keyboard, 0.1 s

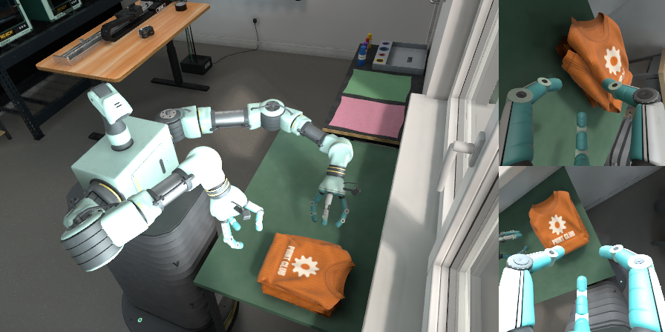R -80 786 590, 31 94 -12, -94 28 -18, 60, tips 0 -38 146, 33 19 146, -33 19 147. L 169 986 768, -27 66 -70, -23 -75 -62, 70, tips 0 43 147, 37 -21 146, -37 -22 146. Base. Camera 1094, -6 68 73, 100 9 0

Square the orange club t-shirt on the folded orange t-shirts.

L> f6 s2 k1
